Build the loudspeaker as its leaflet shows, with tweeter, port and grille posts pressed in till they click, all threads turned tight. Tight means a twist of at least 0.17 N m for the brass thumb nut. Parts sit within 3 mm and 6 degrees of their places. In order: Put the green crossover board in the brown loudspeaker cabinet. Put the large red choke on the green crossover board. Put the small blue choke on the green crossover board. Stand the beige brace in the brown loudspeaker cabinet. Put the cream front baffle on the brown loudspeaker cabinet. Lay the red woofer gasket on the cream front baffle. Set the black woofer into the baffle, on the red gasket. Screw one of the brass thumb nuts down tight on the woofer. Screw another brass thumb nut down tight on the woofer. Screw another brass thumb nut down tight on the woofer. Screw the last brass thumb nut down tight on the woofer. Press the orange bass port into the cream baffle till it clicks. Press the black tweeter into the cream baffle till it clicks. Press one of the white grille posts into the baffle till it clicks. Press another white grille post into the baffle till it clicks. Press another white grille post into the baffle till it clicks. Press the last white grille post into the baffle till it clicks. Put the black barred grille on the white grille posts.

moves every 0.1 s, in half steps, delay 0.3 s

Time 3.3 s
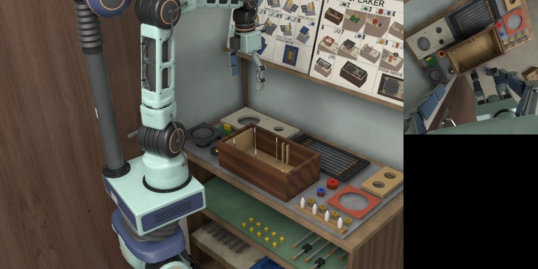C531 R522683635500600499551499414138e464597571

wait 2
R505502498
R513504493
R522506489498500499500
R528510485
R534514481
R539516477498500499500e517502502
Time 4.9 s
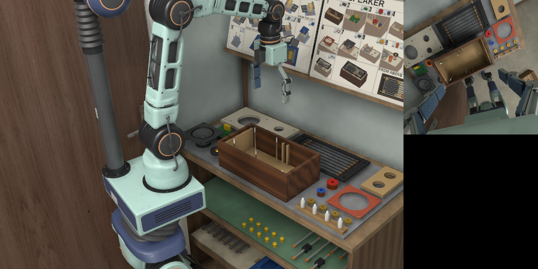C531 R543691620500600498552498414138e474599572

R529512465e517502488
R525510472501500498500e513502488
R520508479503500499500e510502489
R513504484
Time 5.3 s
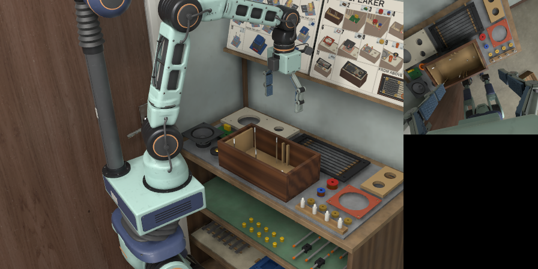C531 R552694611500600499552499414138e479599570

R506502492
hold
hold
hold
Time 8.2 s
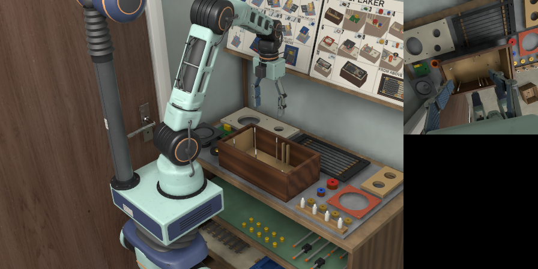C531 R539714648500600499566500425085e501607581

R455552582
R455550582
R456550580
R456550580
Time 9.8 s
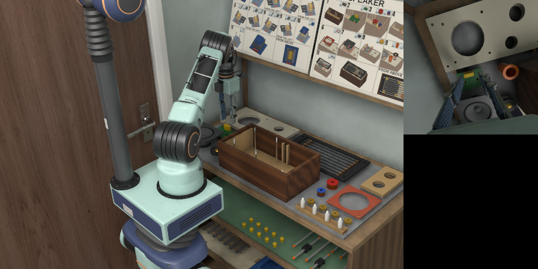C531 R505755709500600499567499425046e499649630

R500502500
R496516502
R494534505
R495542504
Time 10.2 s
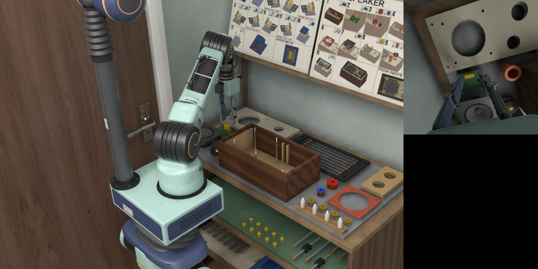C531 R505756709500600500567500425046e499648630

R497536500
R500522500
hold
hold
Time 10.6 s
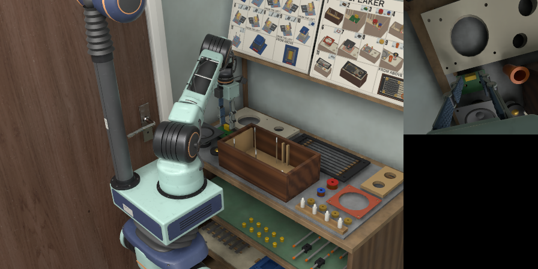C531 R504763709499600499567500425046e499653632

R500498500501500498482
hold
R498500499500500500500
hold
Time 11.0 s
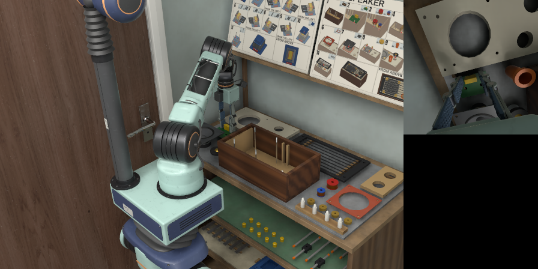C531 R504764709500600500567500425045e499653632

R500500500
R500500500500500500494
R500496500
R500480500
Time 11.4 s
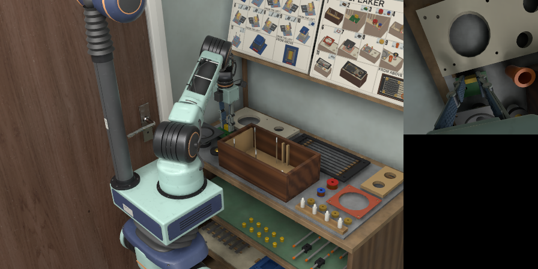C531 R504764709500600500567500425031e499653632

R500458500
R501428498
R504408495
R511402483
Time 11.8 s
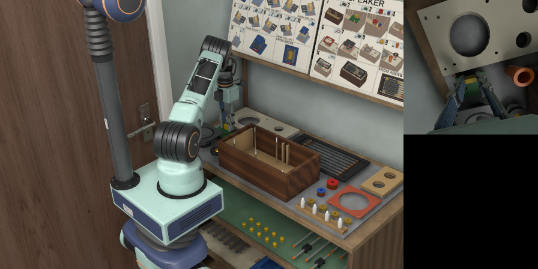C531 R504760709500600500567500425031e498650631

R521408466
R535424444
R545446428
R552470416
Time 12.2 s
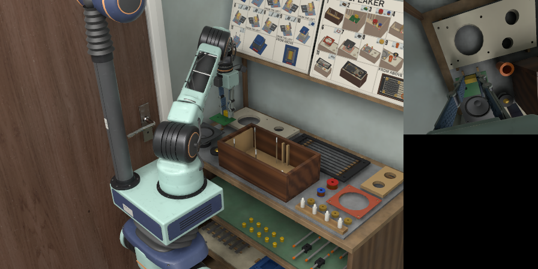C531 R506740706500600500566500425031e498638624

R554488413
R557498410e527460438
R557500410
R555500411
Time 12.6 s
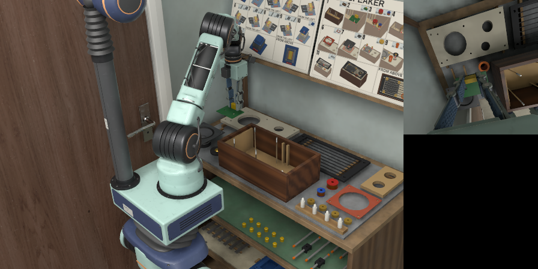C531 R517732689500600501566500425031e502625610

R557500410
R555500411
R554500410
R555500411
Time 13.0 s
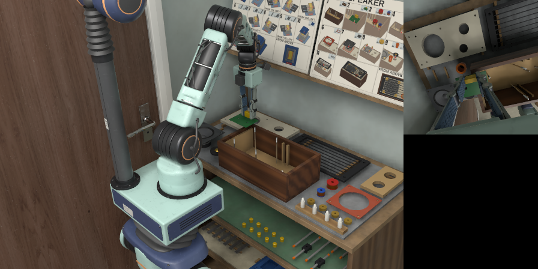C531 R529732669500600500567500425031e506617597

R558500408
R558500408
R556500407
R557500410
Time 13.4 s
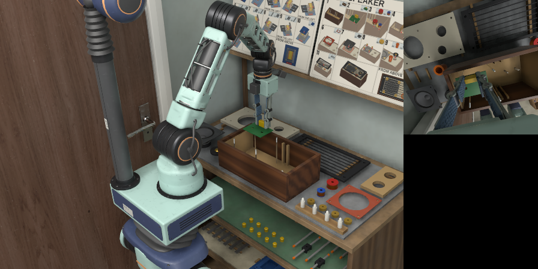C531 R540732652500600500567500425031e508612586

R554506413
R550524422
R541546433
R527568458
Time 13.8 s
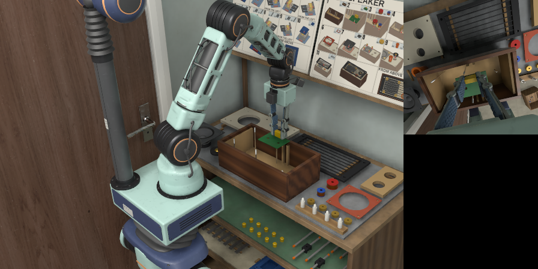C531 R552733632499600500566500425031e510609576

R514580478e547532508
R504572491
R502550497
R500522500
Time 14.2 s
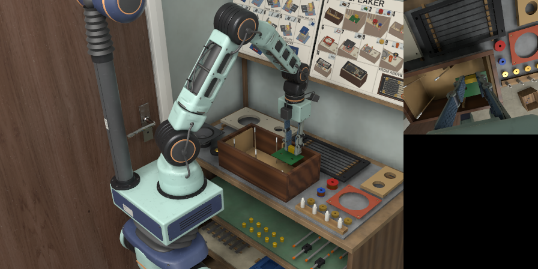C531 R560744620499600500567501425031e518614575

hold
hold
R499500502
hold
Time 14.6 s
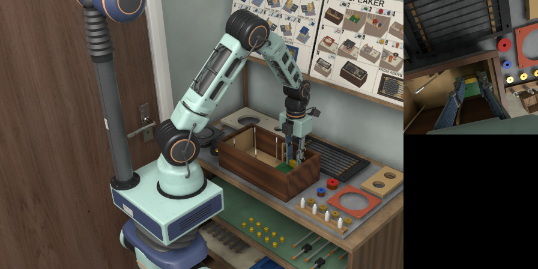C531 R560753620499600500567500425031e521617577

R499506502
R498514503
R498520503
R498518503
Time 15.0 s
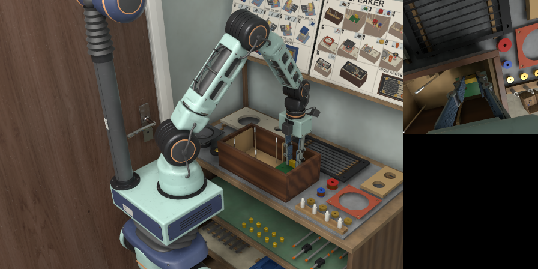C531 R560753620499600500567500425031e521617577

R499512502
hold
hold
hold
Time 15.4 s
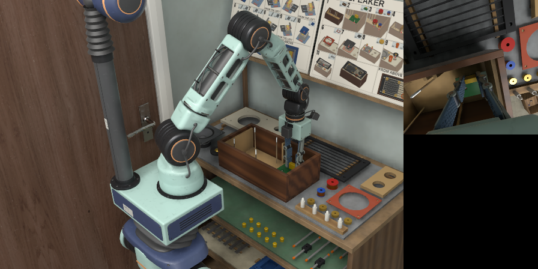C531 R559757620499600500567500425031e523619579

R500512500
R500524500
R500532500
R501528498
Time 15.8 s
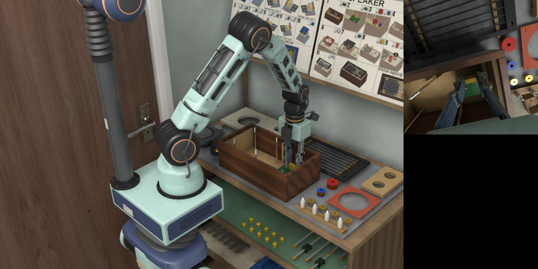C531 R559758620499600500567500425031e523619579

R500516500
hold
hold
R500502500
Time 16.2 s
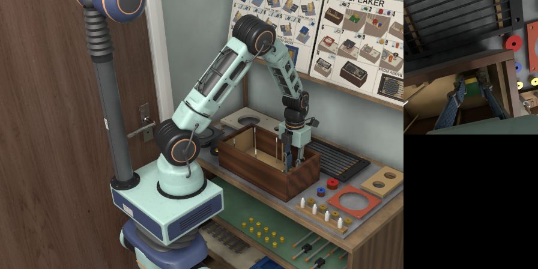C531 R559763620499600500567500425031e526622581

R500502500500498500510
hold
hold
hold
R500496500
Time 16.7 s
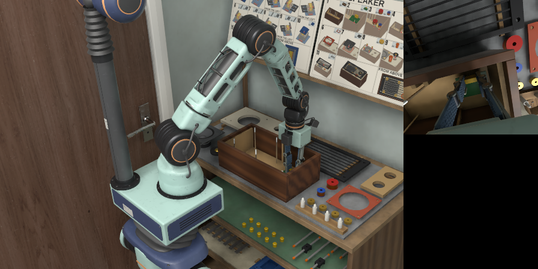C531 R559763620499600500567500426042e526623581

R500480500
R500460500
R500434500
R501414498
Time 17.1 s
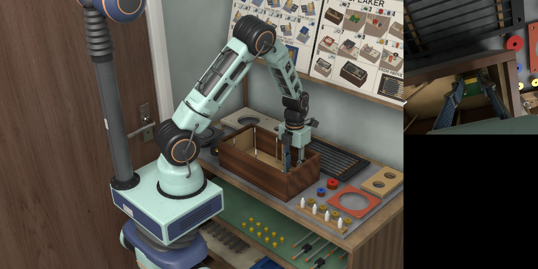C531 R559763620499600500567500426041e525622580

R508408496
R519412492500500500513
R541434483
R561458473
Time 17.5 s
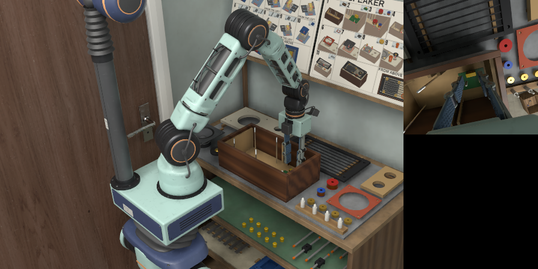C531 R560745620500600500567500426041e517613575

R581480464
R590496458
R589510460
R578522464
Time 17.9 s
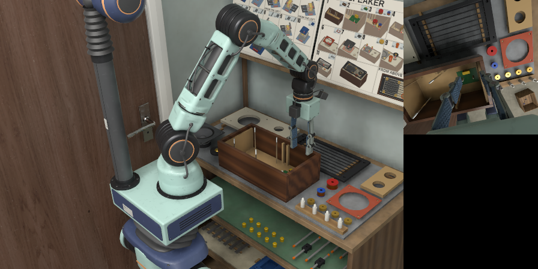C531 R570735616500600500567500426054e518612570

R558544474
R536568482
R518584493
R506584499501502498500
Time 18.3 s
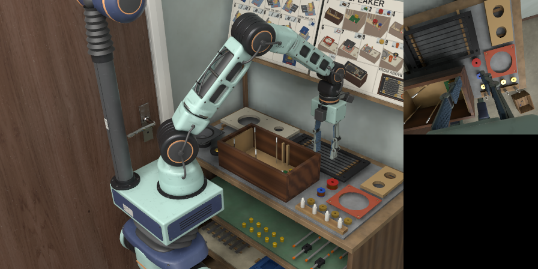C531 R589739607499600500567500426054e528620568

R500568500e528532503
R498548499
R498522499
hold
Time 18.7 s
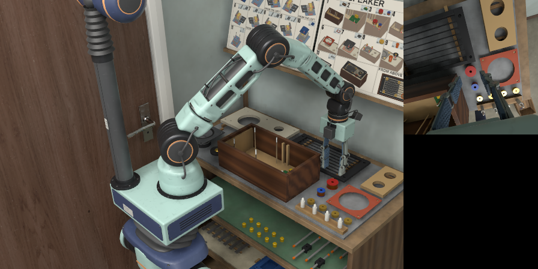C531 R591756607499600500567501425054e536629570

R500500500
hold
R500504500
R500514503
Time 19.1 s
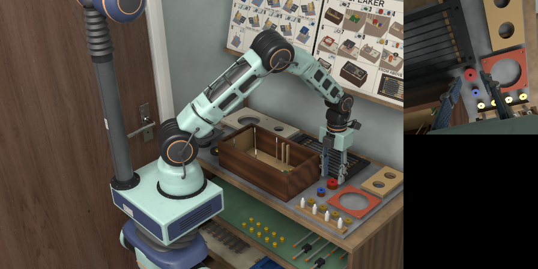C531 R591759606499600500567500425054e537630570

R500530503
R500536503
R502532501
R500518500
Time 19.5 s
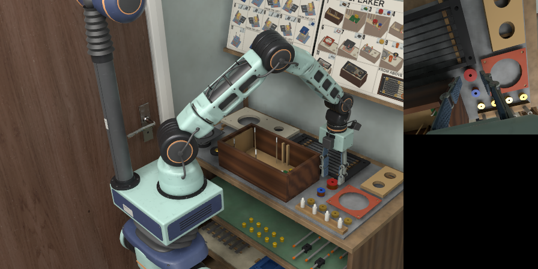C531 R591763607499600500567501425054e538632571

R500506500
hold
R500500500500498500480
hold
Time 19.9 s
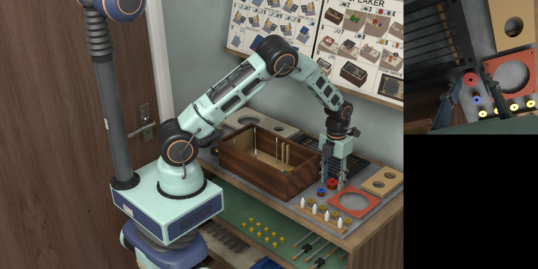C531 R591767607499600500567501425054e540635572

hold
hold
hold
hold
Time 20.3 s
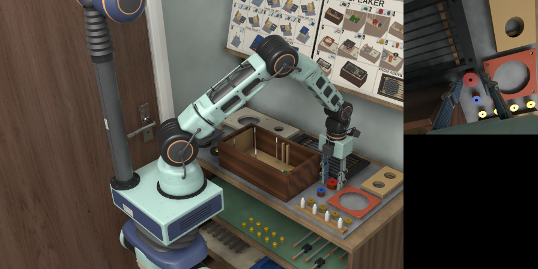C531 R591767607499600500567501426040e540635572

R500496500500500500492
R500478500
R500454500
R500422500
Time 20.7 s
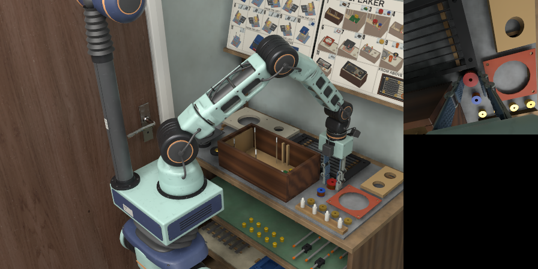C531 R591767607499600500567501426039e540635572

R499400502
R492392504
R480398507
R453420515
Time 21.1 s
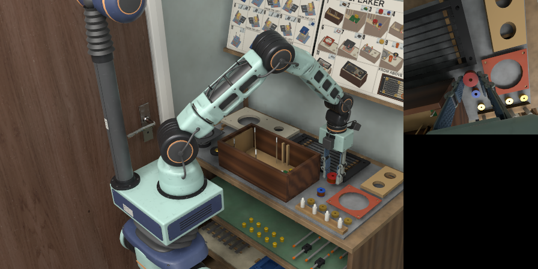C531 R591752607500600500567500426039e534626569

R427446522
R408474531
R399490533
R393498534
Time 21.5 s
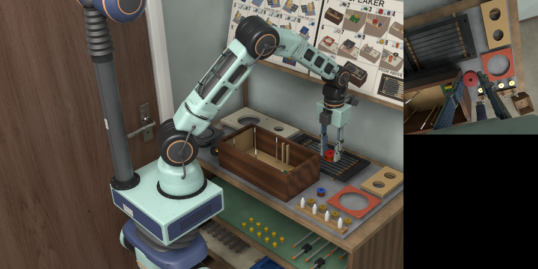C531 R584735609500600500567500426039e522615568

R397504532
R414520527
R436540521
R463566512
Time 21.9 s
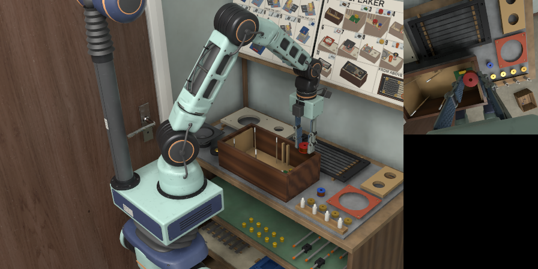C531 R562733616500600500567500426039e509608570

R485584503e546530525
R497574500e546532522
R500554500500500500500e531524519
R500524500e513512510
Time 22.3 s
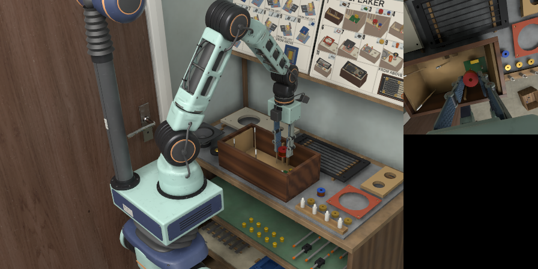C531 R550746620499600500567500426039e513611575

R500506500
hold
hold
R500508500
